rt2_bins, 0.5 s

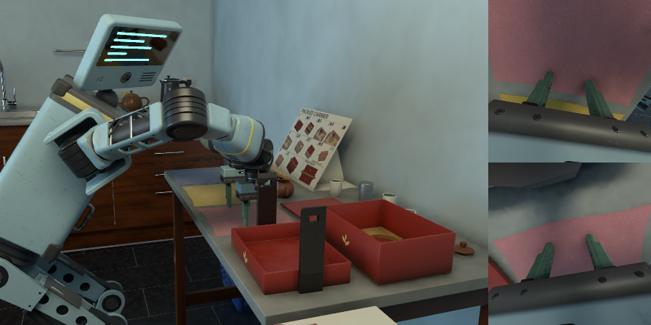R 536 -292 23, 0 0 -100, -100 1 0, 52. L 536 -106 22, 0 0 -100, -100 0 0, 52. Base. Camera 141 -1481 479, 28 93 -22, 96 -29 1

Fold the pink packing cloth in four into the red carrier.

0 128 128 124 128 128 128 135 128 128 125 128 128 128 135 128 128 128
